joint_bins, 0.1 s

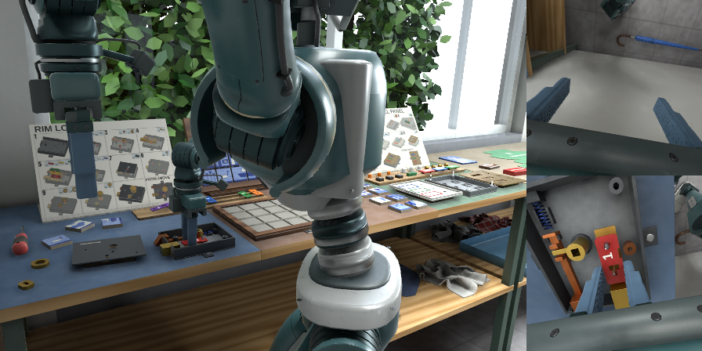R joints 78 52 -106 125 -112 74 -148, 334 -187 33, 1 0 -100, -71 71 -1, 25. L joints 18 128 4 137 133 -79 78, 252 299 319, -1 -1 -100, -64 76 0, 110. Torso joints 406. Base. Camera -84 737 452, 24 -94 -25, -97 -25 2

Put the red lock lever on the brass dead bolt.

126 127 127 126 126 127 128 1 128 128 128 128 128 128 128 255 128 128 128 128
